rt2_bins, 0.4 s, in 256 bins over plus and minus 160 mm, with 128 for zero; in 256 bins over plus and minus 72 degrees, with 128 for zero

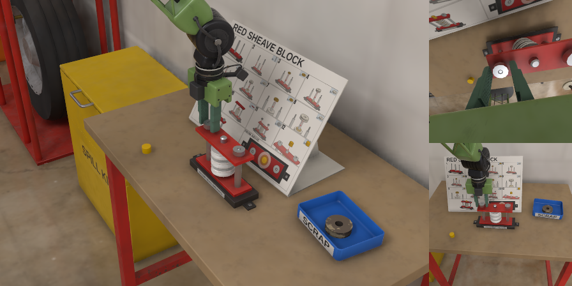R 903 -6 124, 0 0 -100, 27 -96 0, 35. Base. Camera 521 -1070 857, 29 77 -57, 94 -34 1

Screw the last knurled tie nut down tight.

0 128 128 128 128 128 191 168 128 128 128
